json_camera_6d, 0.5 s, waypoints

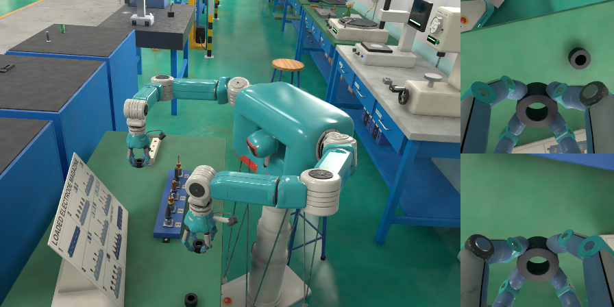R -340 31 1465, -6 86 50, -58 38 -72, 28, tips 0 -20 122, 21 0 122, 0 22 122, -21 0 122. L -87 255 1096, -7 85 52, 55 46 -69, 29, tips 0 21 123, 21 0 122, 0 -22 123, -21 0 123. Base. Camera 936, 7 -86 -51
{"right": {"position": [-0.340, 0.031, 1.465], "rotation": [0.813, 0.334, -0.477, -0.579, 0.381, -0.721], "gripper": 0.028, "thumb": [0.000, -0.020, 0.122], "index": [0.021, 0.000, 0.122], "middle": [0.000, 0.022, 0.122], "ring": [-0.021, 0.000, 0.122]}, "left": {"position": [-0.087, 0.255, 1.096], "rotation": [0.832, -0.235, 0.503, 0.551, 0.464, -0.694], "gripper": 0.029, "thumb": [0.000, 0.021, 0.123], "index": [0.021, 0.000, 0.122], "middle": [0.000, -0.022, 0.123], "ring": [-0.021, 0.000, 0.123]}, "base": [0.000, 0.000, 0.000]}

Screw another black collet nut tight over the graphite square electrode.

{"right": {"position": [-0.339, 0.029, 1.466], "rotation": [0.813, 0.334, -0.477, -0.579, 0.380, -0.721], "gripper": 0.014, "thumb": [0.000, 0.006, 0.106], "index": [-0.014, 0.000, 0.097], "middle": [0.000, -0.014, 0.097], "ring": [0.014, 0.000, 0.098]}, "left": {"position": [-0.087, 0.254, 1.096], "rotation": [0.832, -0.235, 0.503, 0.551, 0.464, -0.694], "gripper": 0.014, "thumb": [-0.001, 0.002, 0.113], "index": [-0.002, 0.000, 0.109], "middle": [-0.007, 0.005, 0.108], "ring": [0.007, 0.000, 0.107]}, "base": [-0.054, 0.013, -0.193]}
